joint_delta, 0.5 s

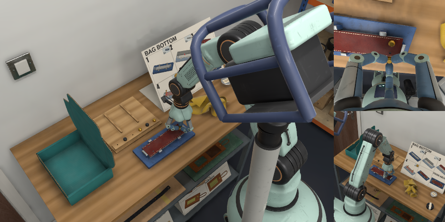R joints -1 21 122 0 30 116, 389 7 62, -1 0 -100, -42 -91 0, 10, tips 0 -13 132, 11 7 132, -11 6 132. Torso joints 282. Base. Camera -162 612 1095, 48 -46 -75, -69 -73 0

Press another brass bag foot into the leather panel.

R500510501495490504490t500509494i487493490m512493490 B500500500
